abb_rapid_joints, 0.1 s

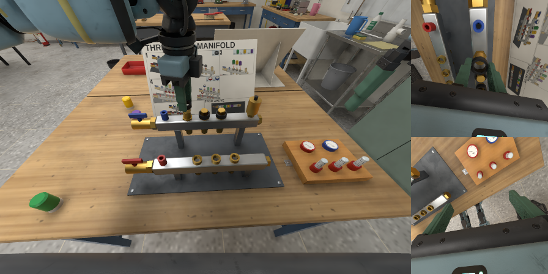R joints 149 64 -83 112 -64 114 -108, 403 -329 260, 0 1 -100, -29 -96 -1, 110. L joints 146 17 -99 84 -65 92 -37, 520 53 193, -1 1 -100, 98 -22 -1, 31. Torso joints 359. Base. Head 0 49. Camera 209 -1 407, 66 0 -75, 0 -100 0
T_ROB_R: MoveAbsJ [149.5,63.9,-83.0,112.1,-63.7,114.3,-108.1], vmax, fine, tool0;
T_ROB_R: g_MoveTo 110.0;
T_ROB_L: MoveAbsJ [146.5,16.6,-99.1,83.5,-65.0,92.4,-37.3], vmax, fine, tool0;
T_ROB_L: g_MoveTo 31.1;
Set_torso [359.2];
Set_base [0.0,0.0,0.0];
Set_head [0.0,48.7];

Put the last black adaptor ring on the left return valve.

T_ROB_L: MoveAbsJ [146.3,16.2,-99.1,83.1,-65.3,92.1,-37.3], vmax, fine, tool0;
T_ROB_L: g_MoveTo 0.0;
